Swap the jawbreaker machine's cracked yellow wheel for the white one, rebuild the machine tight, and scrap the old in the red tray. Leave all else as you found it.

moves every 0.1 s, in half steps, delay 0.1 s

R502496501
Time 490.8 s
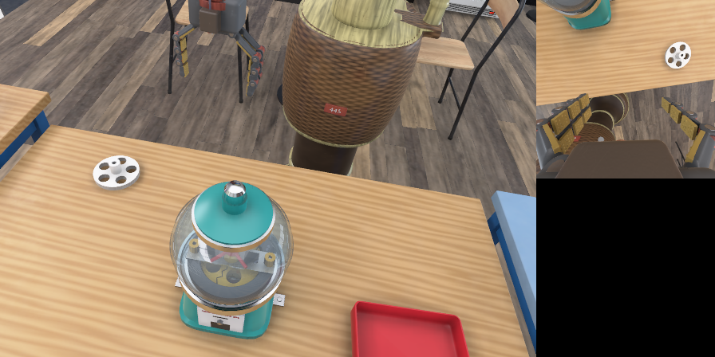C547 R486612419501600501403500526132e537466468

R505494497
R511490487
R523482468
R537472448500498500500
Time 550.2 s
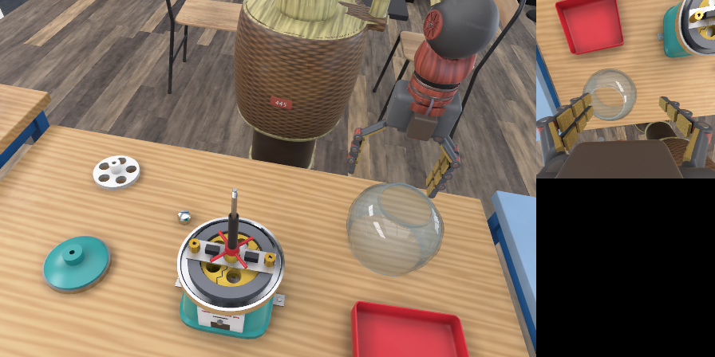C547 R560615363501600500404501527120e545477441

R387426459500510502460
R387426459500510502460
R387426459500510502460
R387428459500510502460
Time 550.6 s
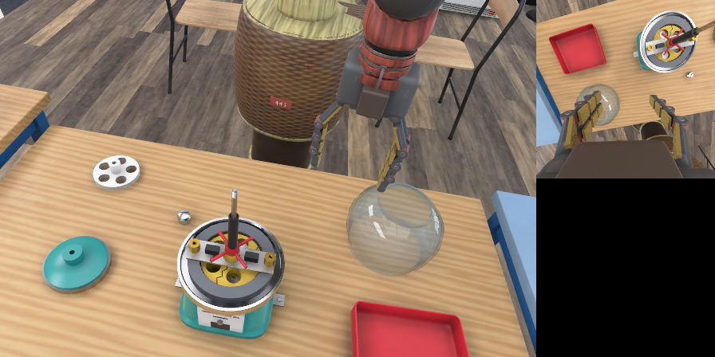C547 R536600354501600500406501534086e535473442

R385434458500510502460
R380446455499510502460
R383466456499510502500
R390484461500510502500
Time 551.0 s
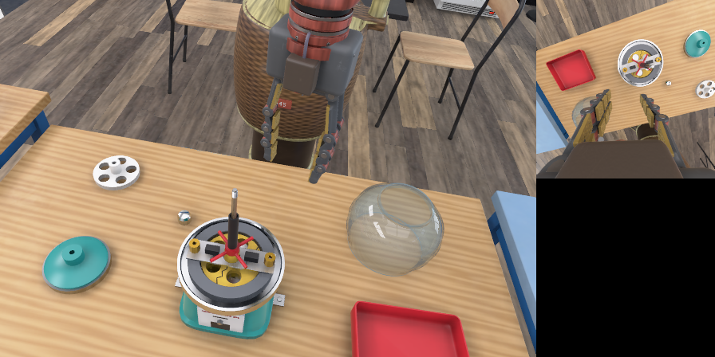C547 R512590344501600500409501541049e525475439

R412508470500508502500
R441534479499504502500
R469564491499502502500
R489594498
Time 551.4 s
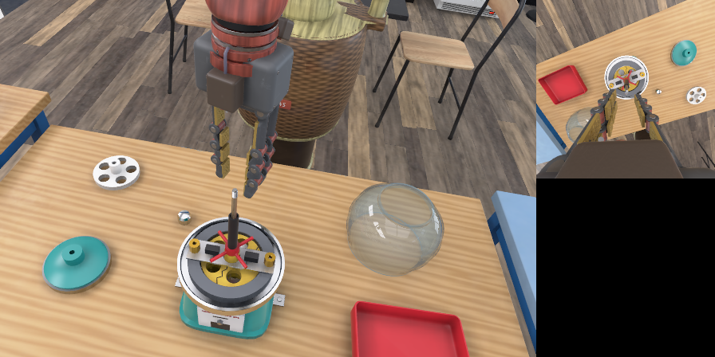C547 R498596339501600500410501544036e518482432

R499606502
R500598502
R500572502498500500476
R501546504
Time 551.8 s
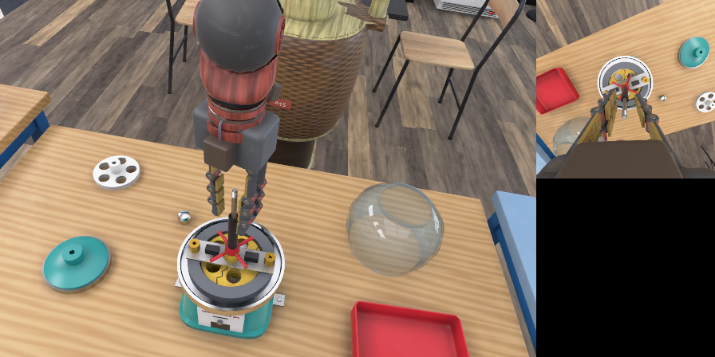C547 R498617338500600501410500545036e517490425

R499522504498500500473
R499506504
hold
hold
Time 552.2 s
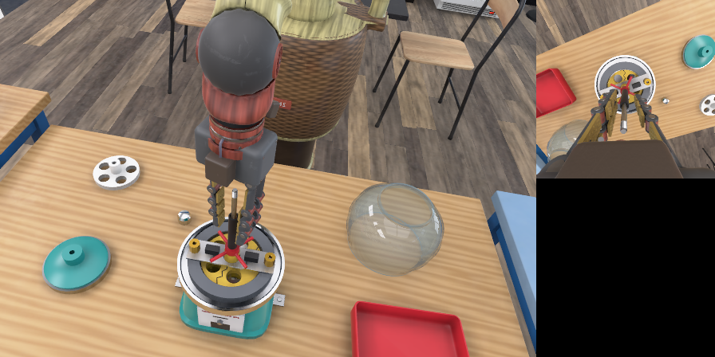C547 R498620339500600500410500545029e517491424

hold
hold
hold
hold
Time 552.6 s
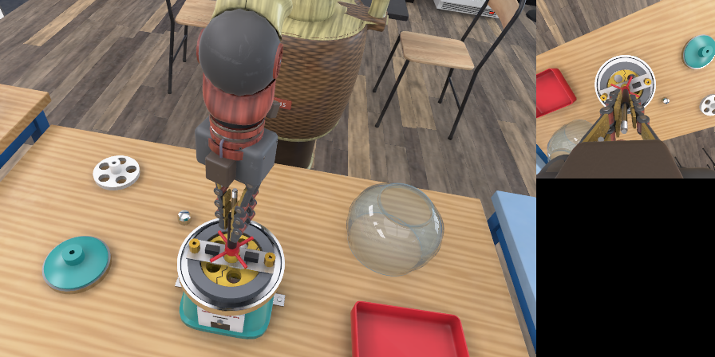C547 R498620338500600500410500545014e517492424

R499498502500500500495
hold
hold
hold
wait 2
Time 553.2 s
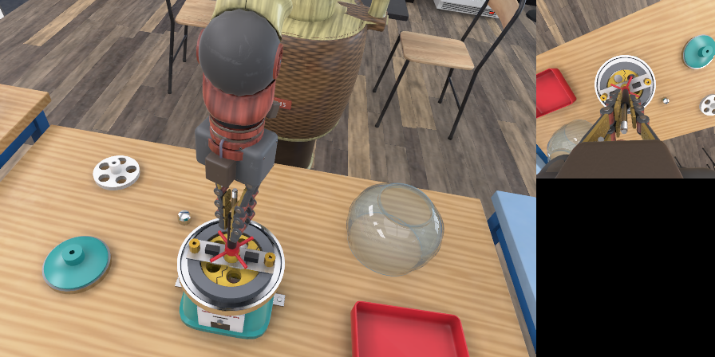C547 R498620338500600500410500545013e517492424

hold
R499486502
R499470502
R499442502
R499418504
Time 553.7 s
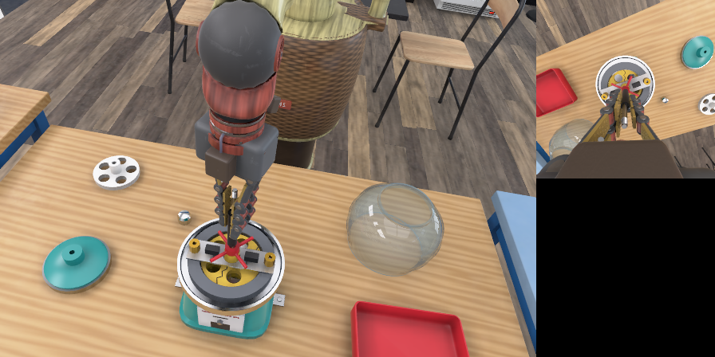C547 R498615338500600500410500545013e517489426

R499390504
R499374502
R499376502
R499390504
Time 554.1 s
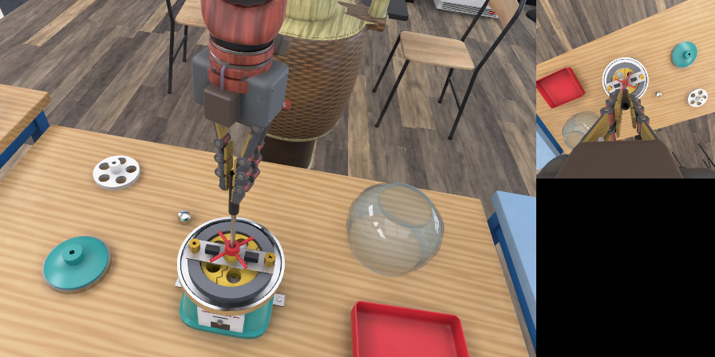C547 R498591339500600499410500545013e519479434

R499416504
R500442508
R500476518500502500500
R502500533500504500500
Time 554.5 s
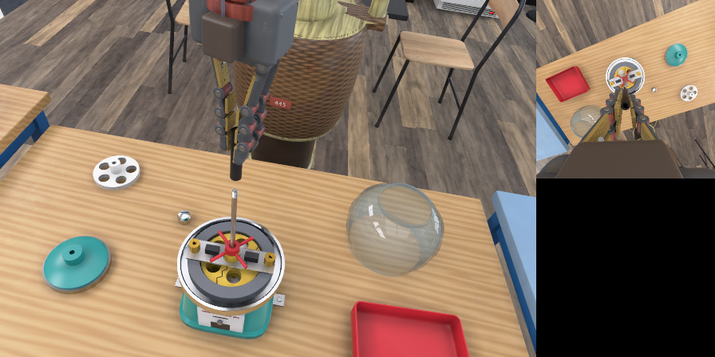C547 R498578340500600500411500545013e520475438

R503532545500504500500
R503554547500506500500
R505584556502508500500
R507600564500510500500
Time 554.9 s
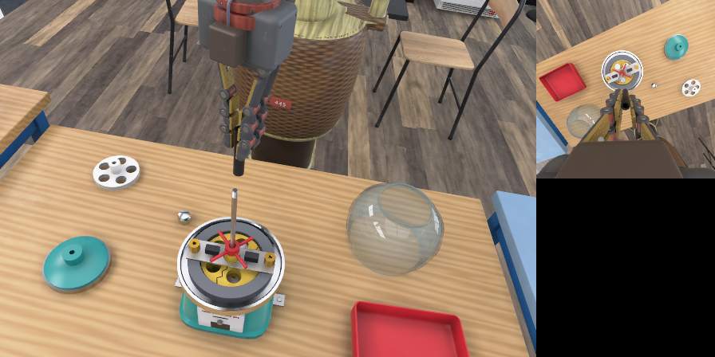C547 R500590350500600500413500549013e520474442

R508610574500512498500
R508610576500512498500
R508610576500512500500
R508612574500512500500
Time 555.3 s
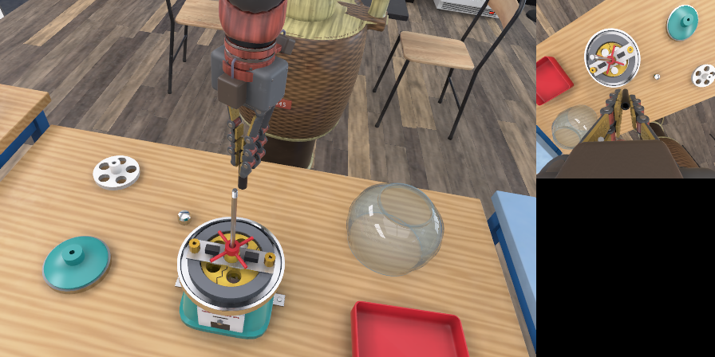C547 R501614365500600500417500556013e519476442

R510612574500510500500
R508612576498510500500
R508608574498512500500
R507602570500512500500
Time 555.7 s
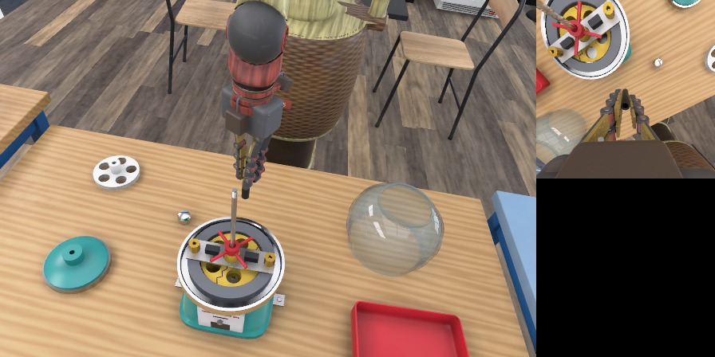C547 R503638380500600500422500563013e518483439

R505594554500508500500
R505584536500504500500
R502564518
R499544506
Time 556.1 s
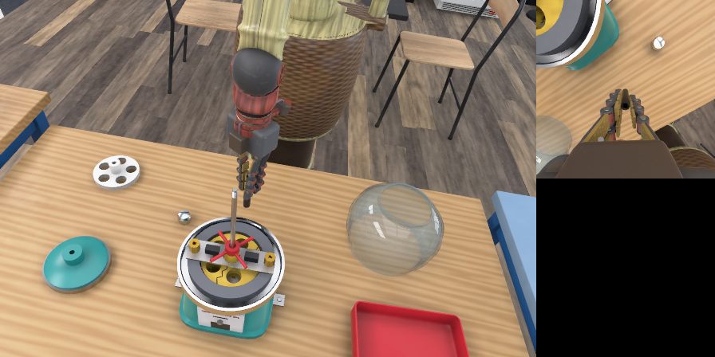C547 R504657388500600500425500566013e516493432

R499528502
R499520502
hold
R499504502
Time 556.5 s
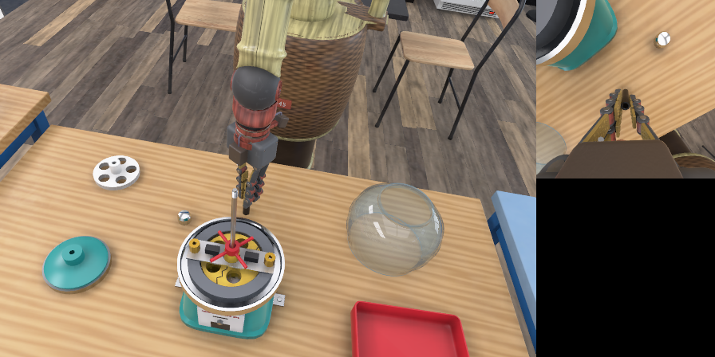C547 R504661388500600500425500566013e515496430

hold
hold
R499502502
R499500502
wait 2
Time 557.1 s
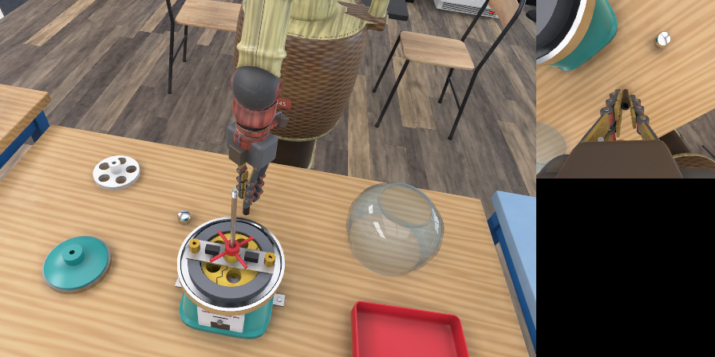C547 R504661388500600500425500566013e515496430

R499496502
hold
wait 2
R500496502500500500523
hold
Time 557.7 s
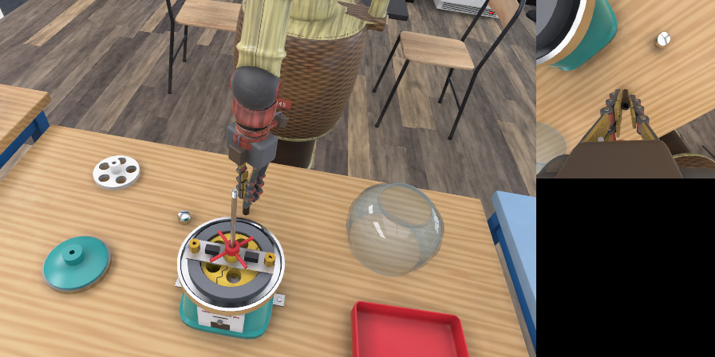C547 R504661388500600500425500566013e515496430

hold
hold
hold
R499498502
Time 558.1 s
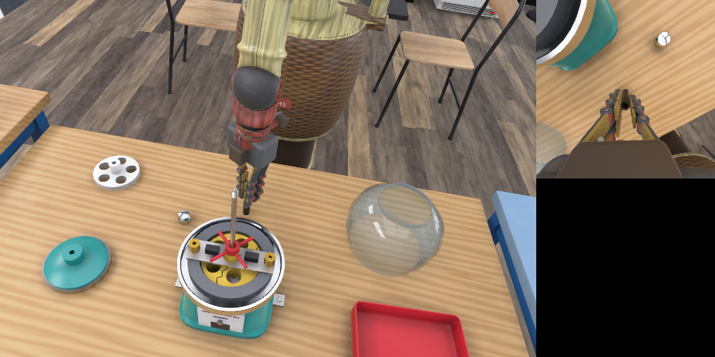C547 R504661388500600500425500566019e515496430

hold
hold
R499492502
R499482502
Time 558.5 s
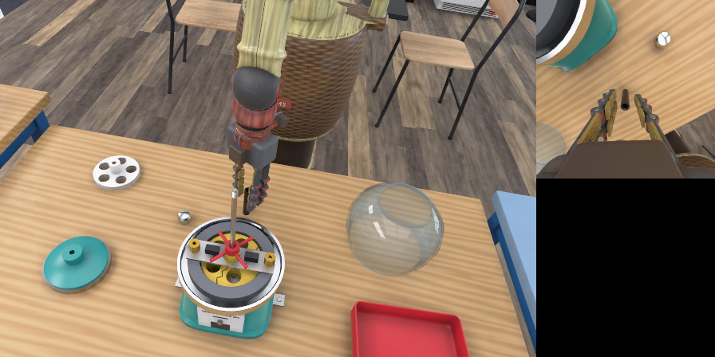C547 R504661388500600500425500566037e515496430

R499464502
R499438502
R496412493500502500481
R492396475500504500500
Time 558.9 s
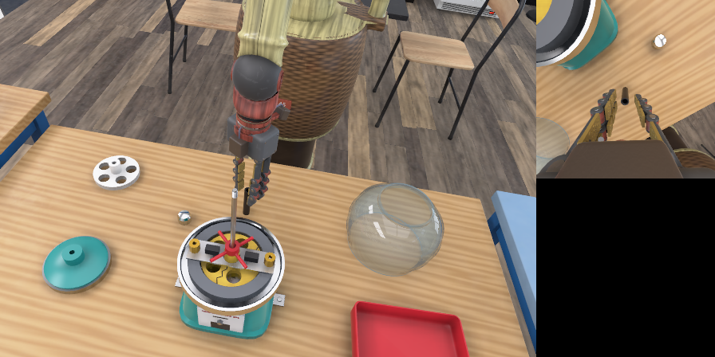C547 R504652388500600500425500566037e517488436

R487388454500506500500
R485388438500508500500
R483390430502508500500
R481392430502508500500
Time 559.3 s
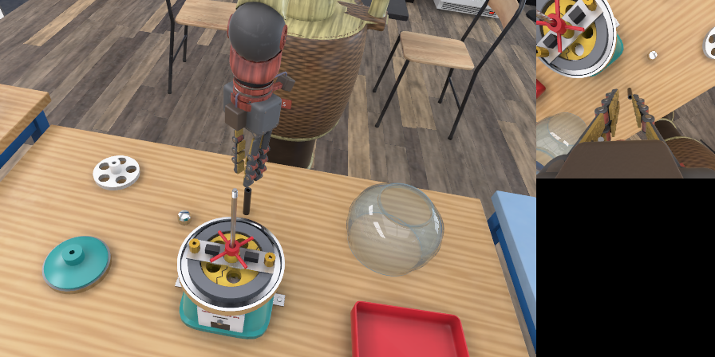C547 R502632379500600499428500569022e518480442

R481390429500510498500
R481390430500510498500
R481392430500508500500
R481396430500508500500
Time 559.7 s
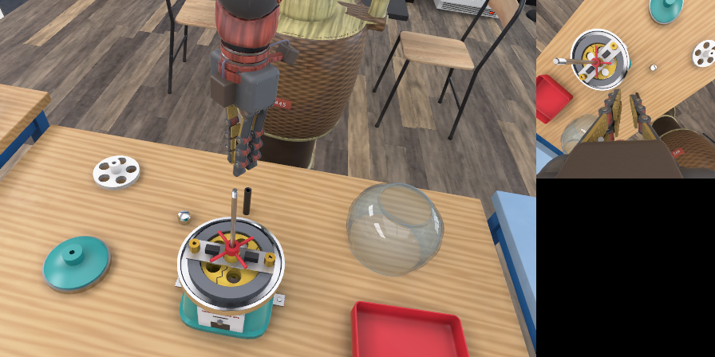C547 R499610364500600500433501574018e519475444

R480408427500508500500
R478432419500508500500
R477462415500508500500
R479492421500506500500
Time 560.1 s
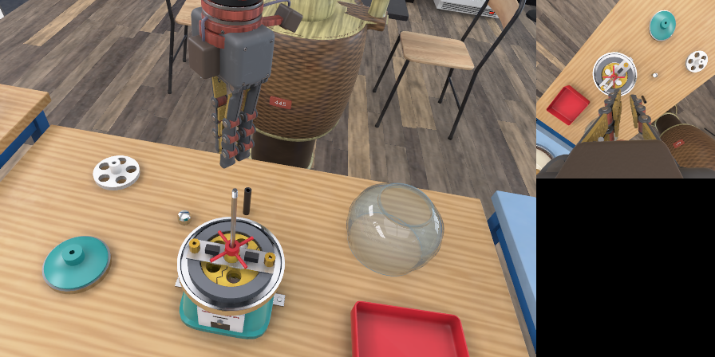C547 R494590346500600500437500578018e517477436

R483520438498506500500
R489550464
R494576485
R498602499
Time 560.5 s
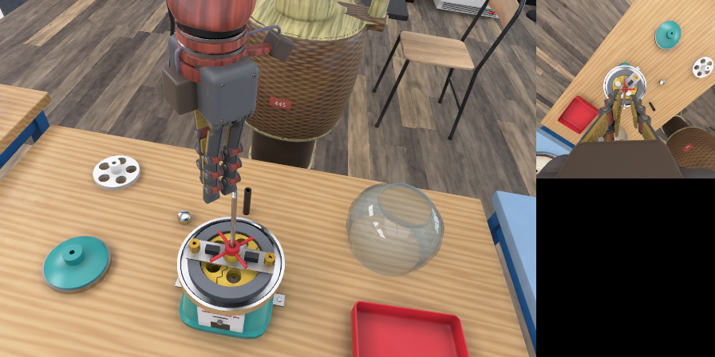C547 R491596334500600500440500580018e515486427

R499620502
R500626502
R500616502
R499594504
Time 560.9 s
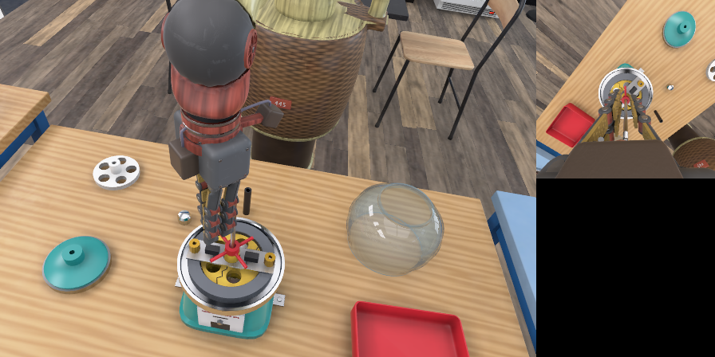C547 R491618333500600500440500580018e513495421

R499570504498500500490
R499544504
R499526504500500500483
hold
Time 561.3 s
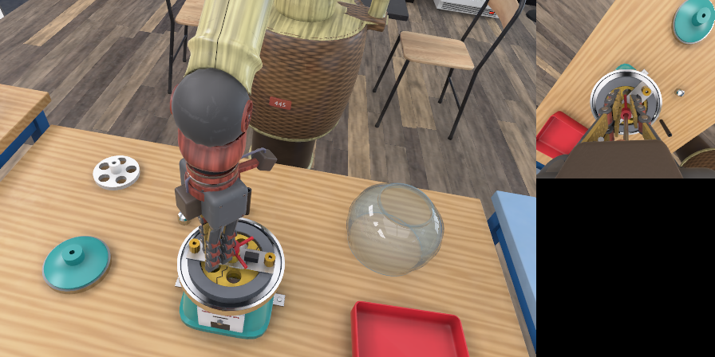C547 R491635333500600500440500580017e512504416

R499502502
hold
hold
hold
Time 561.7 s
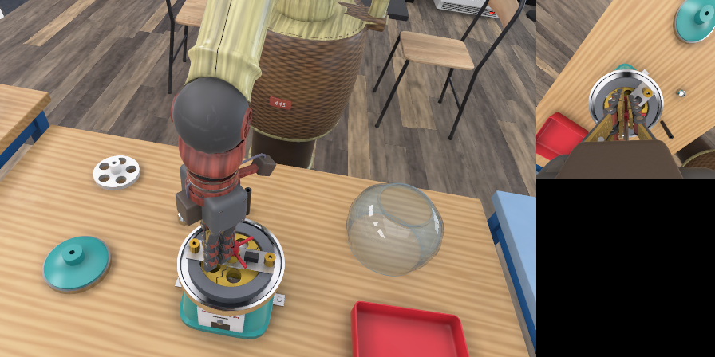C547 R491636333500600500440500580005e512504416

hold
hold
hold
hold
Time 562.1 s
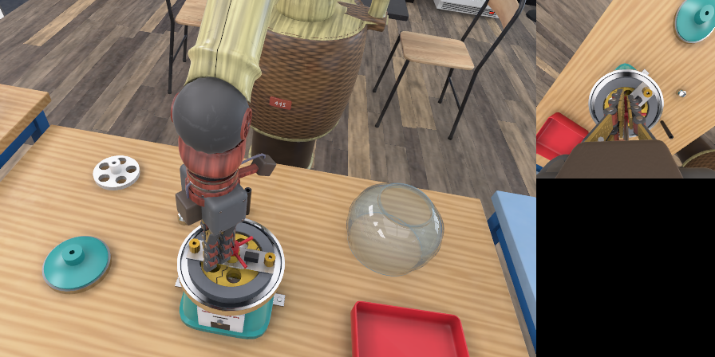C547 R491636333500600500440500580005e512504416

R499484504
R499470504
R499444502
R499420502
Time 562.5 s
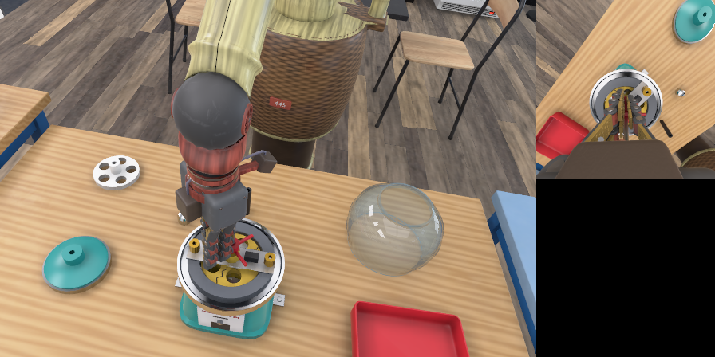C547 R492633333500600500440500580005e513501418

R499390502
R499374504
R499370504
R499378504
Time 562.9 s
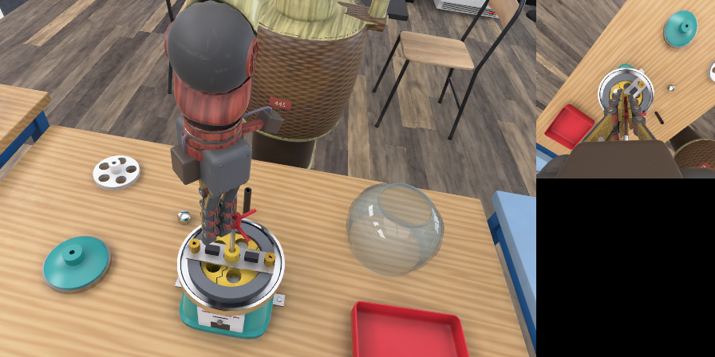C547 R492610333500600500440500580005e514489425

R503400512500502498500
R511426522500504498500
R526454541500510500500
R540476556500514500500
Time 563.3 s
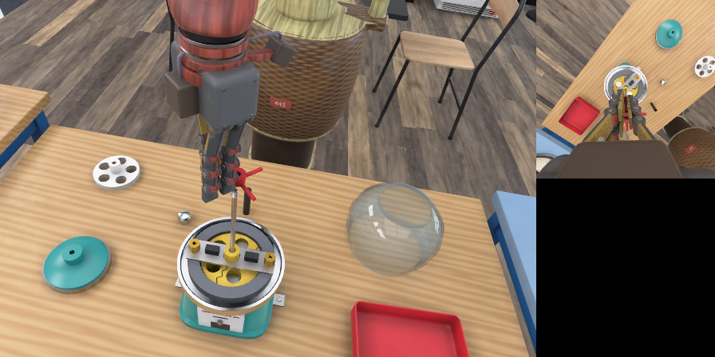C547 R493591336500600499442501581005e517480433

R553492576502518500500
R560498586502522500500
R557512583502522500500
R548532573500522498500
